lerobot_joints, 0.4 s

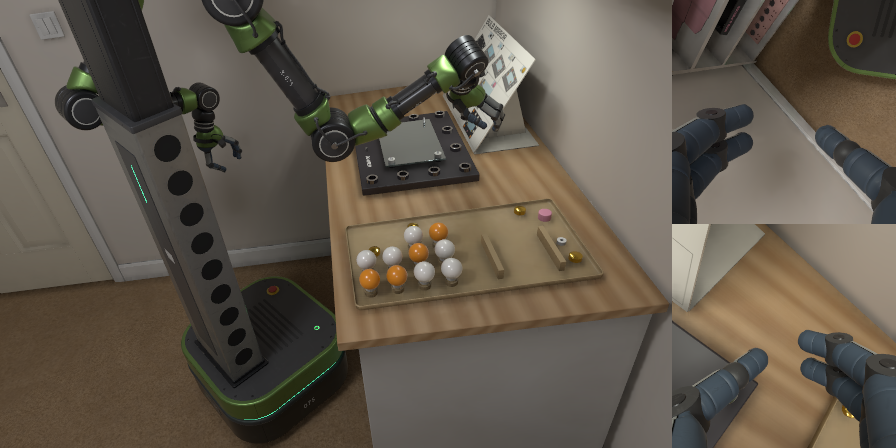R joints 34 18 101 34 -110 52, 578 -479 961, 51 -27 -82, 5 -94 34, 23, tips 0 -21 145, 12 19 146, -12 19 146. L joints -1 -51 131 0 -97 1, 164 219 790, 39 0 -92, -92 0 -39, 46, tips 0 32 145, 12 -31 147, -12 -30 147. Torso joints 641. Base. Camera -439 -1171 1594, 46 65 -61, 75 -65 -12
{"right_j1.pos": 34.2, "right_j2.pos": 17.6, "right_j3.pos": 101.1, "right_j4.pos": 34.2, "right_j5.pos": -109.9, "right_j6.pos": 52.0, "right_grip.pos": 18, "right_thumb_x.pos": 0.0, "right_thumb_y.pos": -20.6, "right_thumb_z.pos": 145.3, "right_index_x.pos": 11.5, "right_index_y.pos": 18.9, "right_index_z.pos": 146.4, "right_middle_x.pos": -11.5, "right_middle_y.pos": 19.3, "right_middle_z.pos": 146.5, "left_j1.pos": -0.8, "left_j2.pos": -51.4, "left_j3.pos": 131.5, "left_j4.pos": 0.2, "left_j5.pos": -97.1, "left_j6.pos": 0.6, "left_grip.pos": 36, "left_thumb_x.pos": 0.0, "left_thumb_y.pos": 32.1, "left_thumb_z.pos": 145.5, "left_index_x.pos": 11.5, "left_index_y.pos": -30.6, "left_index_z.pos": 146.6, "left_middle_x.pos": -11.5, "left_middle_y.pos": -30.5, "left_middle_z.pos": 146.8, "t1.pos": 641.0, "forward.pos": 0.0, "left.pos": 0.0, "turn_left.pos": 0.0}

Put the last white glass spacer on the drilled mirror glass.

{"right_j1.pos": 36.6, "right_j2.pos": 24.3, "right_j3.pos": 91.3, "right_j4.pos": 3.5, "right_j5.pos": -111.0, "right_j6.pos": 4.2, "right_grip.pos": 18, "right_thumb_x.pos": 0.0, "right_thumb_y.pos": -20.1, "right_thumb_z.pos": 145.3, "right_index_x.pos": 11.5, "right_index_y.pos": 19.4, "right_index_z.pos": 146.4, "right_middle_x.pos": -11.5, "right_middle_y.pos": 19.5, "right_middle_z.pos": 146.8, "left_j1.pos": -0.8, "left_j2.pos": -51.4, "left_j3.pos": 131.5, "left_j4.pos": 0.2, "left_j5.pos": -97.1, "left_j6.pos": 0.7, "left_grip.pos": 36, "left_thumb_x.pos": 0.0, "left_thumb_y.pos": 32.8, "left_thumb_z.pos": 145.9, "left_index_x.pos": 11.5, "left_index_y.pos": -30.6, "left_index_z.pos": 146.6, "left_middle_x.pos": -11.5, "left_middle_y.pos": -30.9, "left_middle_z.pos": 146.5, "t1.pos": 641.0, "forward.pos": 0.0, "left.pos": 0.0, "turn_left.pos": 0.0}
